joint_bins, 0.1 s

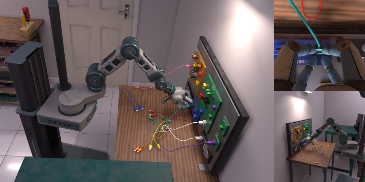R joints -48 38 35 110 -3 -17 -48, 741 241 114, 77 19 -61, 25 79 56, 21, tips 0 -21 156, 20 0 155, 0 19 157, -20 0 157. Torso joints 580. Base. Camera 528 -918 1068, -9 78 -62, 98 18 9

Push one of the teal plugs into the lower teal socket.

128 127 130 126 128 129 128 10 128 128 128 128 128 128 128 128 128 128 128 128 128 128 128 128
